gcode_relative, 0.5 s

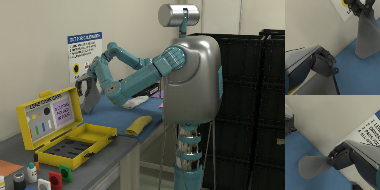R 616 -75 1029, 9 0 -100, 100 0 9, 0, tips 16 41 123, 24 56 125, 4 55 125. L 597 109 979, 9 0 -100, -99 8 -9, 18, tips 15 -30 124, 21 -63 126, 4 -63 126. Base. Camera -279 1729 1462, 30 -92 -26, -95 -31 1

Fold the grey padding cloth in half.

T1 G91 G1 X9.5 Y0.5 Z28.3 A-0.3 B1.3 C-1.1 S0.0
T2 G91 G1 X-5.2 Y4.2 Z-0.8 A-0.1 B1.9 C0.7 S30.0
T2 M100 (thumb) -0.2 0.0 -0.3
T2 M100 (index) 0.2 -1.0 0.2
T2 M100 (middle) 0.0 -0.3 -0.4
